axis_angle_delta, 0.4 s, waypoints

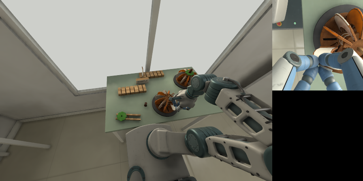R 235 -173 183, 9 0 -100, 69 -72 6, 5, tips 0 -10 157, 15 0 157, 0 14 157, -11 0 157. Base. Camera 13 149 725, 59 -11 -80, -18 -98 0

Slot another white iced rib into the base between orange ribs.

position: 1.3 0.0 -6.1; rotation: -0.15 0.56 -0.81 0.1; gripper: 0.0; thumb: 0.0 0.5 -0.2; index: -0.6 0.0 -0.3; middle: 0.0 -0.6 -0.3; ring: 0.8 0.0 -0.4
